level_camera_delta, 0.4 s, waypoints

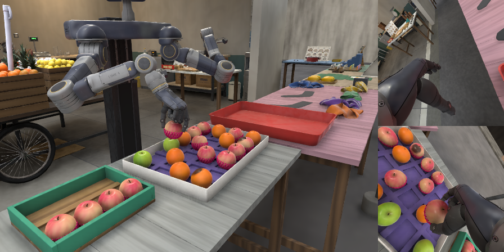R -57 302 910, -11 99 -1, 95 10 -29, 41, tips 15 7 124, 15 83 125, 6 44 65, -9 41 58, -21 40 53. L 155 189 1732, 0 100 -1, -32 -1 -95, 96, tips 15 12 123, 21 -106 124, 4 -106 125, -13 -107 122, -28 -104 102. Base. Camera 1257, 0 31 95, 100 1 0

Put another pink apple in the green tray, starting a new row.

R422504404499532497485t501520498i501481497m500500498r499501499l500500500 L499500499 B500500500
